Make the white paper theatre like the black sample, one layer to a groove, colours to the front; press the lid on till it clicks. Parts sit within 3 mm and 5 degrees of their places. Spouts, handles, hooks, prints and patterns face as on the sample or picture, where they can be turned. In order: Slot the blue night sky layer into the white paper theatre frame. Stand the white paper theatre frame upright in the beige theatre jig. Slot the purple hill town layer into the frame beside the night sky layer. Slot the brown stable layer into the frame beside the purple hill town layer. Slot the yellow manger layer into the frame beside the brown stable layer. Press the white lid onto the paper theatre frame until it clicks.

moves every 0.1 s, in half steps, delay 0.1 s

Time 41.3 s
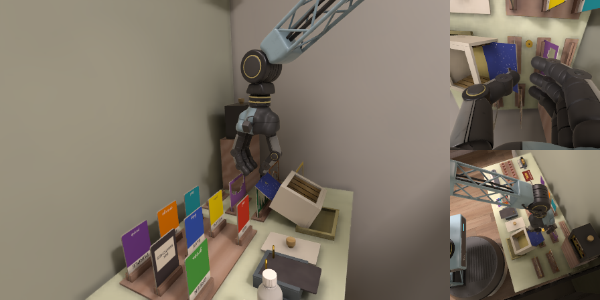C515 R518560417493600504413492549017t500479676i530519678m500519678r470519678e599437346

R452506529
R468504520
R485502511
hold
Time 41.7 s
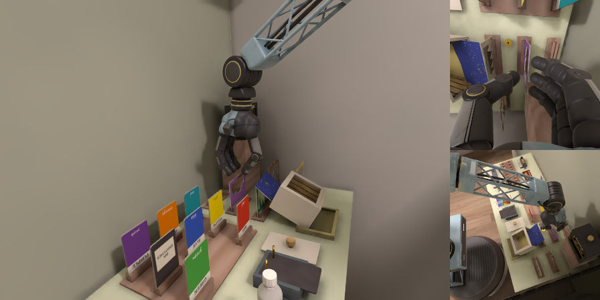C515 R507561424492600505413491548017t500479676i530519678m500519678r470519678e590442352

hold
hold
hold
R501498497500492500500t500499500i500501500m500501500r500501500
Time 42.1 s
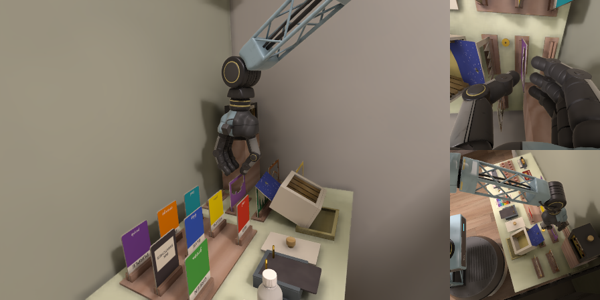C515 R507561424492600505413490548017t500479676i530519678m500519678r470519678e590442352

R502496495497484499500t500496500i500504500m500504500r500504500
R502496492495474498500
R502496492493468499500
R503496494493464499500
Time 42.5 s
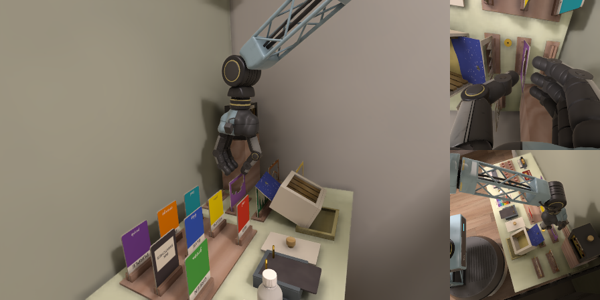C515 R507561423492600502408491539022t500476676i530521678m500521678r470521678e591442353

R502494492493464499500
R501494490492464498500
R503494489492464498500
R504496491493462499500
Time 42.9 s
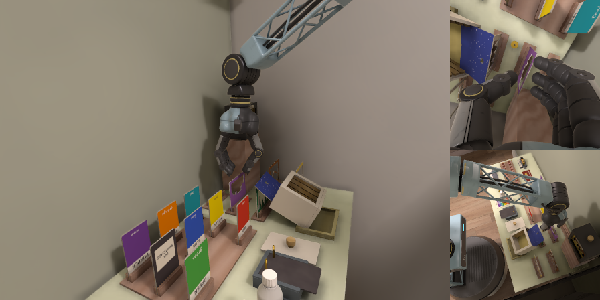C515 R507560421493600495401493514024t500475676i530522678m500523678r470523678e592442356

R502494492495462498500
R502494492495464498500
R501496490492464498500
R503496489492464498500
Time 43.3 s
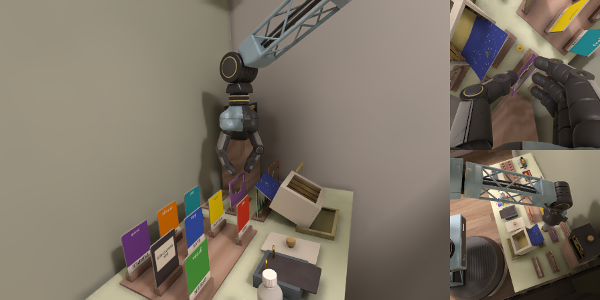C515 R508559419495599490401494487024t500475676i530523678m500523678r470523678e592443359

R501496490492464498500
R501494490493464499500
R502494492493464499500
R501494490494464497500
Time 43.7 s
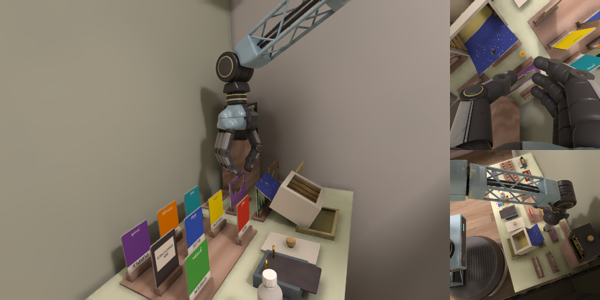C515 R509558417500599484408494462024t500475676i530523678m500523678r470523678e592444362

R501494490494462497500e488508507
R503496489492462498500
R503496489493464499500
R501496490493464499500
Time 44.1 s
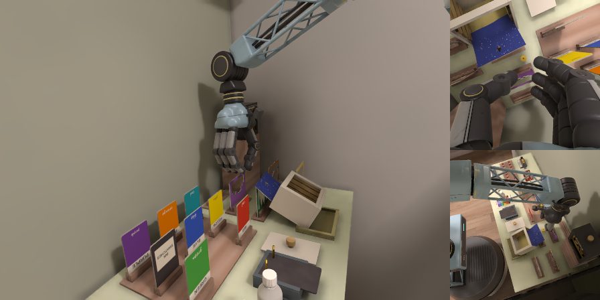C515 R509556415506598480421492439024t500475676i530523678m500523678r470523678e590446364

R501494490492464498500
R502494492494468497500
R500496491495472498500
R501498493497478499500
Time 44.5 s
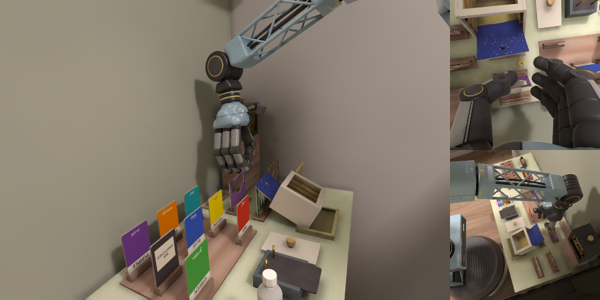C515 R510555413513597478439490421024t500475676i530523678m500523678r470523678e589447366

R500500496497484499500
hold
hold
R502498499500498500500
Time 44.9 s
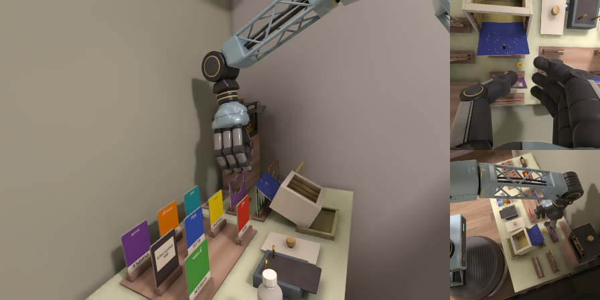C515 R510555412516596477449488415024t500475676i530523678m500523678r470523678e588448367

hold
R500500500500500500500
B499500500
B490500500
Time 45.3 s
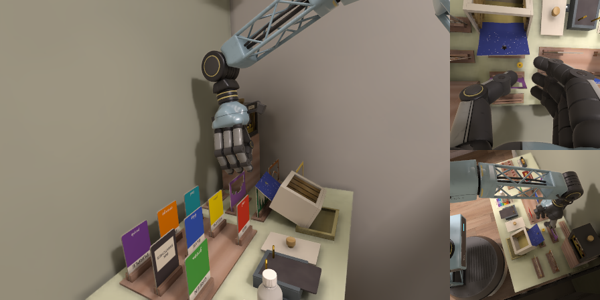C515 R510555411516596478450488414024t500475676i530523678m500523678r470523678e588448367

B475500500
R503496498 B461500500
B455500500
B459500499
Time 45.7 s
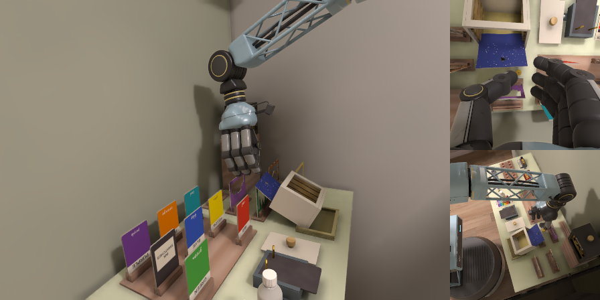C515 R517555406516596477450488414024t500475676i530523678m500523678r470523678e595448361

B471500499
hold
hold
hold
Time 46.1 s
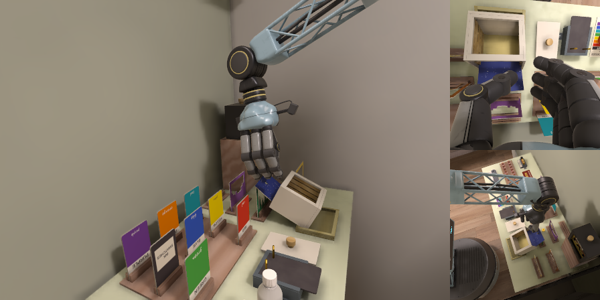C515 R527555399516596478450488414024t500475676i530523678m500523678r470523678e605448354

hold
hold
hold
R502510499496500493500
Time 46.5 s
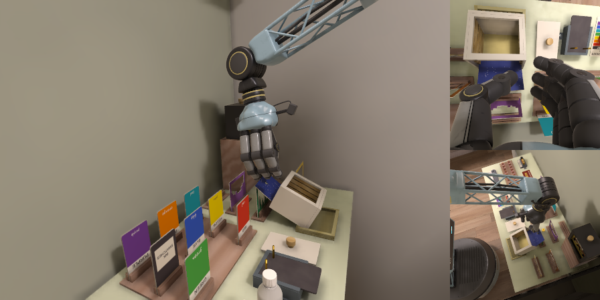C515 R527555399516596477450488414024t500475676i530523678m500523678r470523678e605448354

R502520499491500484500
R500532500487500477500
R502534499485500474500
R503538498484502472500
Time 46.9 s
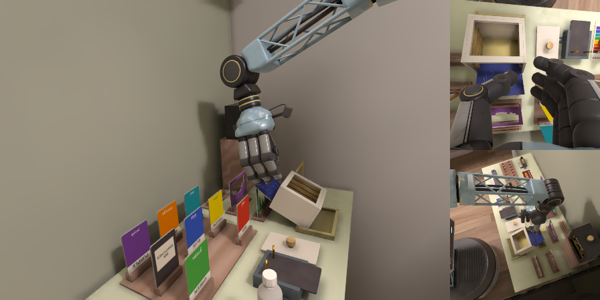C515 R527558399525593472449488415024t500475676i530523678m500523678r470523678e600453358

R501536497485502474500
R501528497488500479500
R502520499492500486500
R502510499496500493500
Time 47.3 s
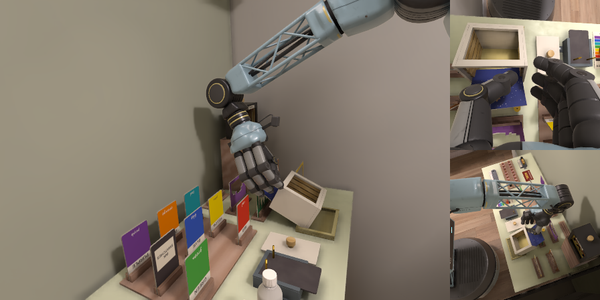C515 R528565398540584463446489416024t500475676i530523678m500523678r470523678e589463365

hold
hold
hold
R508510498
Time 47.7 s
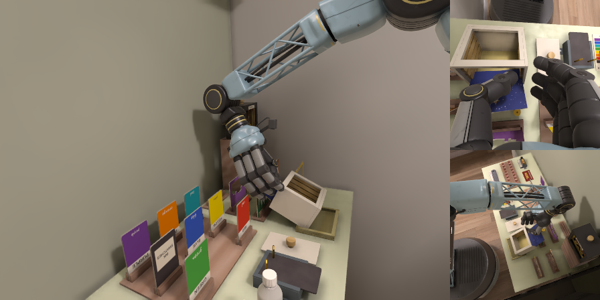C515 R528566398543582462446489417024t500475676i530523678m500523678r470523678e587465366

R515522494
R517528490
R516526491
R516524491498500501500
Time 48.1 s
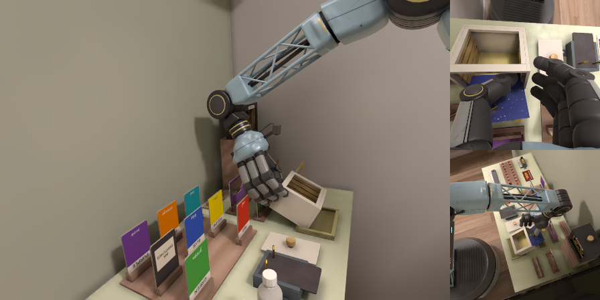C515 R531571396543582462446489417024t500475676i530523678m500523678r470523678e588465366

R514522492
R509514495
hold
hold
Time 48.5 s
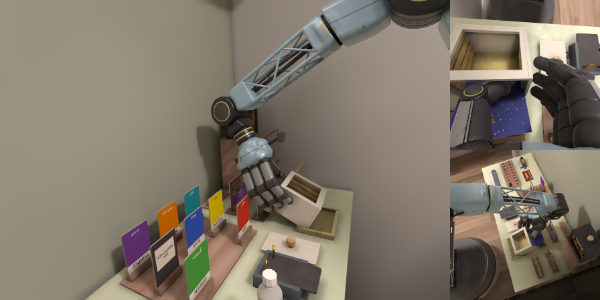C515 R533575395543582461446489417024t500475676i530523678m500523678r470523678e589464366

Rt500503500i500498500m500498500r500498500
Rt500506500i500495500m500495500r500494500
hold
Rt500506500i500495500m500495500r500494500
Rt500506500i500495500m500495500r500494500
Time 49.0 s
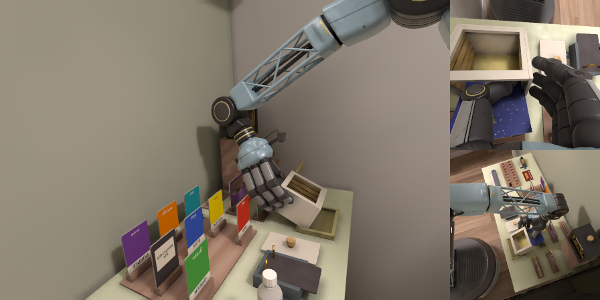C515 R533575395543582461446489417017t500479676i530519678m500519678r470519678e589464366

Rt500506500i500495500m500495500r500494500
Rt500506500i500495500m500495500r500494500
Rt500500499i500495500m500495500r500499499
Rt500504498i500499499m500498499r500497498
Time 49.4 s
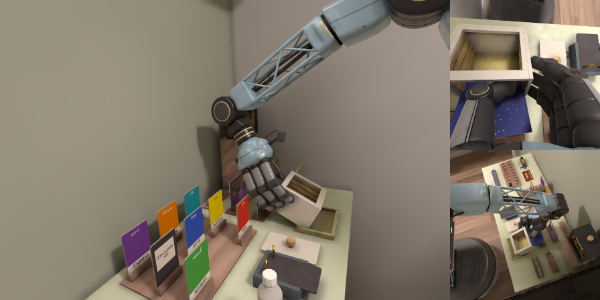C515 R533575395543582461446489417008t500483677i530515678m500515679r470514679e589464366

Rt500508496i500498498m500497498r500496497
Rt500513495i500497498m500496498r500494498
Ri500496498m500496498
hold
